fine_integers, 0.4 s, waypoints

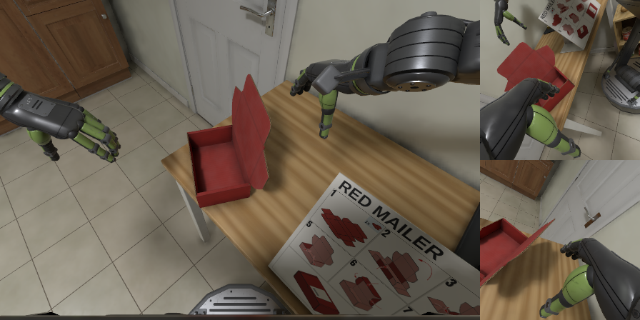R 455 -141 1090, 10 6 -99, 93 34 11, 96, tips 15 -12 123, 21 106 124, 4 106 125, -12 107 122, -28 103 103. L 381 322 1034, -1 -2 -100, 1 100 -2, 96, tips 16 13 123, 21 -106 124, 4 -106 126, -13 -107 122, -27 -101 104. Base. Head 0 54. Camera 95 1 1415, 58 0 -81, 0 -100 0
45451,-14085,108968,17647,25360,1624,9600,1518,-1244,12289,2101,10565,12398,385,10649,12536,-1236,10685,12169,-2775,10306,10295,38050,32178,103421,-106,-31291,248,9600,1564,1252,12289,2083,-10575,12419,387,-10640,12578,-1256,-10693,12179,-2733,-10119,10391,0,0,0,-3,9442

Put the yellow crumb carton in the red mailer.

51781,-19595,104130,20246,22686,4186,9600,1515,-1194,12282,2121,10537,12398,389,10577,12561,-1250,10689,12180,-2770,10383,10239,38029,32238,103431,-112,-31298,254,9600,1506,1194,12357,2105,-10524,12429,381,-10660,12575,-1265,-10675,12146,-2805,-10452,10180,3,19,0,-1,9442
